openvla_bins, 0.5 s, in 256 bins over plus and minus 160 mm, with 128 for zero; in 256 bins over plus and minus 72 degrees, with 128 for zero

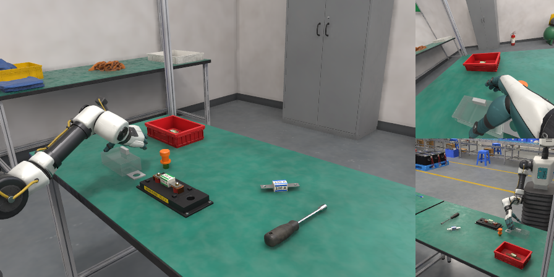R -283 19 1186, -47 45 76, 74 -26 62, 96, tips 15 -12 123, 21 106 124, 4 106 126, -13 106 122, -28 104 102. Base. Camera 513, -4 -94 -35

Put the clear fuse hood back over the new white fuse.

122 159 146 128 129 128 254 128 128 128 128 128 128 128 128 128 128 128 128 128 128 128 128 128 128
